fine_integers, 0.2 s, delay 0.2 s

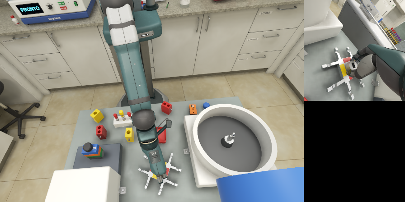R 760 63 40, 0 -2 -100, 100 9 0, 27, tips 15 25 125, 24 68 126, 6 67 125. Base. Camera 900 64 669, -60 2 -80, 15 99 -8
75961,6255,3973,21076,23098,-143,2718,1532,2527,12451,2371,6766,12583,641,6724,12491,0,0,0

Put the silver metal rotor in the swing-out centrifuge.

75874,6275,10868,20935,23148,-248,857,1667,4990,11736,2222,5228,12163,630,5633,12172,-18,0,2
